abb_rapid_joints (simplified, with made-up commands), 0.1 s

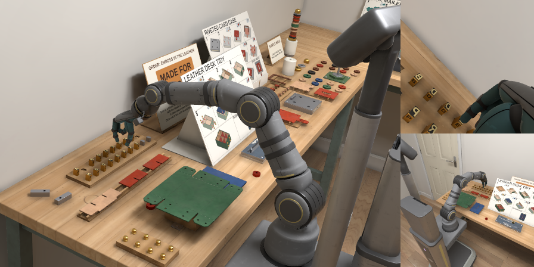R joints 7 31 2 78 1 34 -4, 632 -37 77, 0 -1 -100, 100 -4 0, 14, tips 13 21 105, 13 59 106, 5 36 62. Torso joints 403. Base. Camera -196 1185 887, 38 -80 -46, -87 -48 12
MoveAbsJ [6.6,30.6,1.6,78.0,1.1,34.2,-3.9], v10, fine, tool0;
g_MoveTo 14.1;
Set_thumb [13.1,20.7,104.7];
Set_index [12.8,58.6,105.9];
Set_middle [5.1,36.2,62.3];
Set_torso [403.0];
Set_base [0.0,0.0,0.0];

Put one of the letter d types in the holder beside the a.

MoveAbsJ [3.7,42.1,0.4,63.0,-0.2,37.4,-0.5], v600, fine, tool0;
g_MoveTo 14.2;
Set_thumb [13.2,20.6,104.7];
Set_index [12.6,58.5,105.9];
Set_middle [4.7,36.4,62.1];
Set_base [0.1,0.2,0.0];
